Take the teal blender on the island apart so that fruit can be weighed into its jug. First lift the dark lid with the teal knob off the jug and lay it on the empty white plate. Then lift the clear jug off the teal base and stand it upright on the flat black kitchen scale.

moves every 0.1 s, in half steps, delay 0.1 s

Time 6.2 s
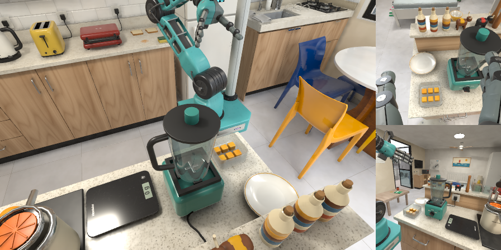C543 R522551396525546415405494468106t500436622i519562623m500562623r481562623

hold
R504498498503502501500t500503500i500496500m500496500r500496500
R510492493505504502500t500507500i500493500m500493500r500493500
R521486480510508502500t500510500i500490500m500490500r500490500
R531480468515512503500t500511499i500490499m500490499r500490499
R533480451522518507500t500509499i500490499m500490499r500490499
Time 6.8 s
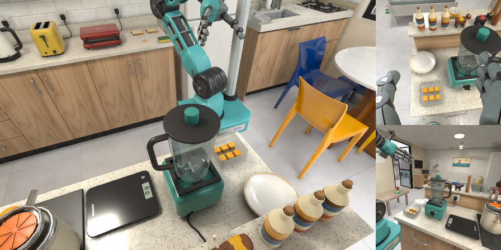C543 R525550394521551417404494472094t500444622i519553624m500553624r481553624

R529482435525520505500t500508500i500490500m500490500r500490500
R520490431524520503500t500506500i500489500m500489500r500489500
R508496439519516501500t500506500i500489500m500489500r500489500
R500500448516514500500t500507500i500495500m500495500r500495500
R492504447516512500500t500508499i500495500m500495500r500495500
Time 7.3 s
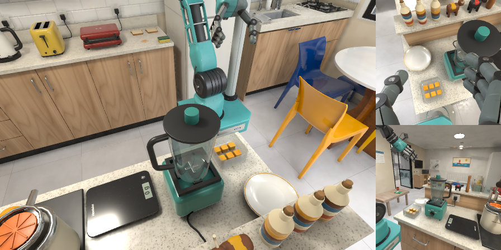C543 R530547378507567426401495487069t500454622i519538623m500538623r481538623

R480510433521516500500t500509499
R468516419524518499500t500501500
R456522413525520496500t500513499i500490499m500490499r500490499
R443526419523522497500t500501500i500499500m500499500r500499500
R436532426523520497500t500503500
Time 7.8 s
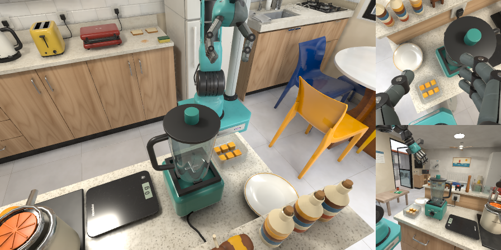C543 R521551360497581441400497502052t500464622i519531623m500531623r481531623

R430534436522518495500
R429532447520516494500t500501500
R435528460516516496500
R454522473510512497500
R471514484506506499500
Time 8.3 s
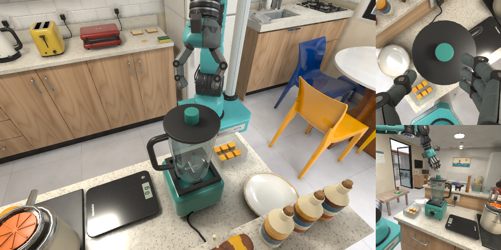C543 R504559346493590457401500517054t500465622i519533623m500533623r481533623

R486506494
hold
hold
hold
R500510496t500504500i500496500m500496500r500496500
R499524489t500505500i500497500m500497500r500497500
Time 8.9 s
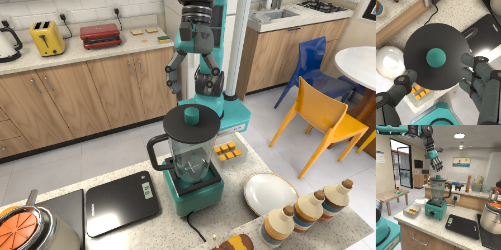C543 R502560344492591459402500518054t500465622i519534623m500534623r481534623

R494544480500502500500t500517497i500491499m500491499r500491499
R492556477t500502500i500498500m500498500r500498500
R494550480t500502500i500496500m500496500r500496500
R496534488t500502501i500496500m500496500r500496500
R498518492t500499500
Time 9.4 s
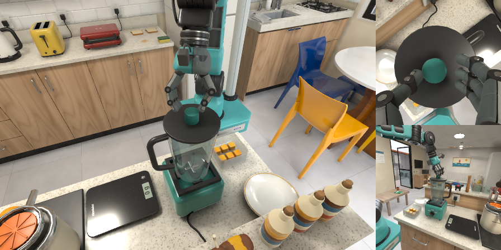C543 R500571340492591459402500519040t500473621i519528623m500528623r481528623

Rt500499500i500495500m500495500r500495500
R500500500t500499500i500496500m500496500r500496500
Ri500496500m500496500r500496500
Rt500506499i500498500m500498500r500498500
Rt500518495i500493498m500493498r500493498
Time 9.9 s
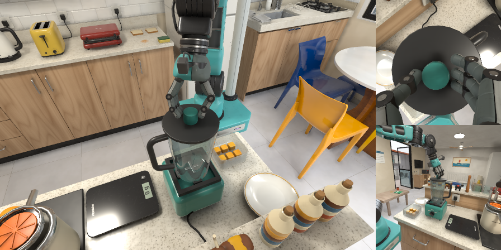C543 R500573339492591459402500519035t500472621i519522623m500522623r481522623

Rt500500501i500498500m500498500r500498500
Rt500508498i500496499m500494499r500496499
Rt500519493i500491498m500485496r500491498
R500496500t500533483i500484494m500480493r500484494
R500490500t500530484m500479492
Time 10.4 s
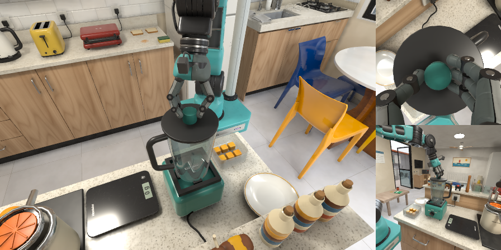C543 R500573339492591459402500519028t500478621i519516622m500521623r481516622

R499480498t500528486i500491497m500476491r500484494
R499468498t500524490i500495500m500476492r500485495
R500464500t500521492i500500501m500476492r500486495
R500472500t500518493i500501501m500477492r500487495
R500482500t500515495i500503502m500484495r500491497
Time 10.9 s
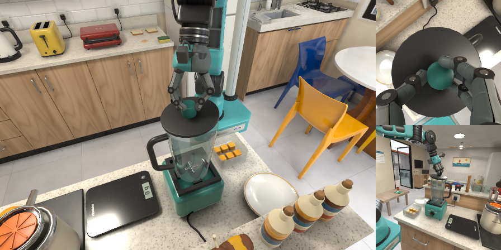C543 R500567339492591459402500519027t500481620i519508620m500522624r481516622

Rt500512497i500505503m500486496r500493498
Rt500510497i500506503m500487496r500494498
Rt500508498i500507502m500488496r500495498
Rt500505499i500508503m500489497r500497499
R505500502500498500500t500502499i500508502m500491497r500498499
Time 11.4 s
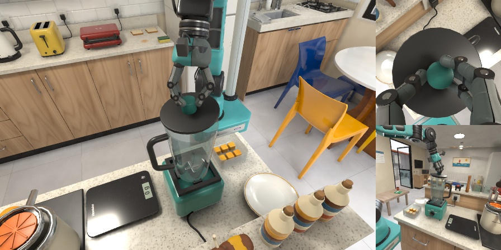C543 R500565339492591459402500519028t500480621i519510621m500523624r481516622

R517500502500496500500t500502500i500503501
R539498502498490501500t500503499i500499499m500489497r500499500
R567498503499482503500t500508498i500496499m500488497r500498500
R589498505497474504500t500514496i500494498m500486496r500496499
R603498506497470504500r500495499
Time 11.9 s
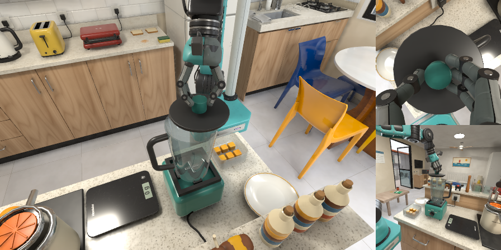C543 R508565339494590458401499512029t500477622i519515622m500521624r481515622

R608496508497470504500i500496499
R610498507497468504500t500511497i500499500m500489497r500496499
R608504506497466504500t500508497i500501500m500490497r500498499
R607516505497464504500t500506499i500502501m500491498r500499500
R598532502497468504500t500505499i500502501m500492498
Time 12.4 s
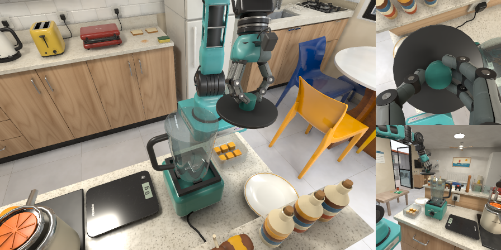C543 R536564341503589455401495484028t500478622i519512622m500521624r481514622

R587550501497474504500t500505499i500502501r500500501
R574568499499482503500t500505499r500501500
R560586498t500504499m500493498
R543598495t500503499i500501500
R527606495
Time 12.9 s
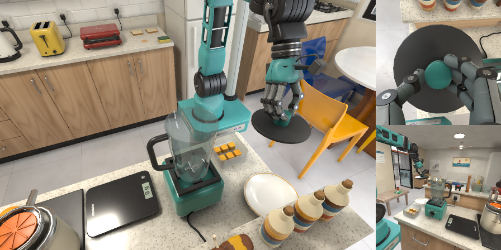C543 R557579341509589455407491465029t500477622i519514623m500521624r481515623

R517610493499500498500m500492498
R514610492t500507499i500499500m500491498r500498500
R513610491t500510497i500497499m500490497r500497499
R512608489m500489497
R510608485m500490497
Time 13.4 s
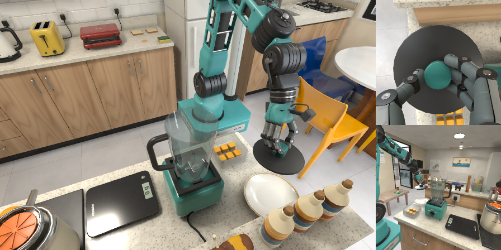C543 R563607339509589455407492465029t500477622i519514622m500521624r481515622

R510608481t500507498i500499500m500491498
R511604478t500506499i500501500r500499500
R509594479t500505499m500492498
R506574481
R504550486t500505499r500500501
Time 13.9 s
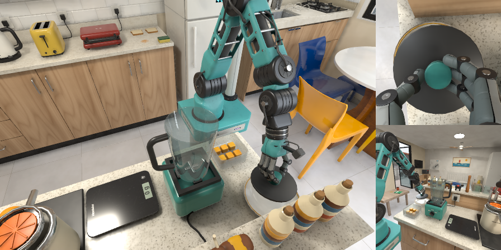C543 R566635334509589455407492465029t500477622i519513622m500521624r481514622

R503528494
hold
Rt500504499i500501501m500493498
Rt500503499
Ri500502501m500494499r500501500
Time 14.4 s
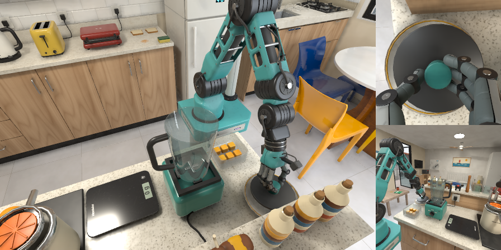C543 R567642332509589455407492465029t500477622i519514622m500521624r481515623

R499502498502500499500t500502500
R499506498504500498500
R501512497508500498500
R504520495512500496500t500504499
R504524495513500495500t500504499
